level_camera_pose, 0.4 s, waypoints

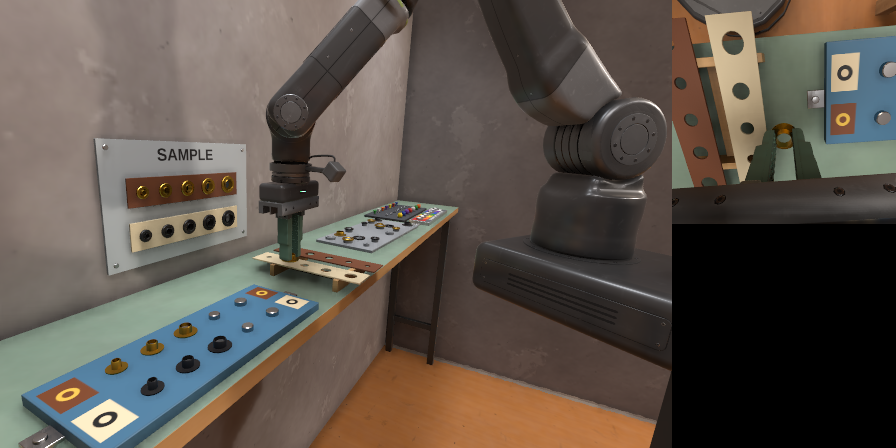R -71 181 584, 1 100 1, -46 1 -89, 17. Base. Camera 244, 1 22 98, 100 -5 0
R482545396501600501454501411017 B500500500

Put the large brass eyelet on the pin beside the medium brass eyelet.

R468545370500600500454500411000
